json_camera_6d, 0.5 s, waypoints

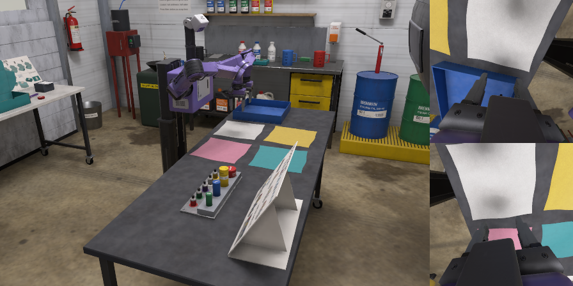R 133 -204 2096, 2 92 40, 95 11 -30, 60. L 189 -274 2252, 2 91 41, -95 -11 29, 61. Base. Camera 817, -2 -92 -40
{"right": {"position": [0.133, -0.204, 2.096], "rotation": [0.314, -0.389, 0.866, 0.949, 0.107, -0.296], "gripper": 0.060}, "left": {"position": [0.189, -0.274, 2.252], "rotation": [-0.313, 0.394, -0.864, -0.950, -0.113, 0.292], "gripper": 0.061}, "base": [0.000, 0.000, 0.000]}

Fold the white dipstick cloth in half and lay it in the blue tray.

{"right": {"position": [0.133, -0.205, 2.097], "rotation": [0.314, -0.388, 0.867, 0.949, 0.107, -0.296], "gripper": 0.060}, "left": {"position": [0.190, -0.274, 2.253], "rotation": [-0.313, 0.393, -0.864, -0.950, -0.113, 0.292], "gripper": 0.061}, "base": [0.000, 0.000, -0.031]}
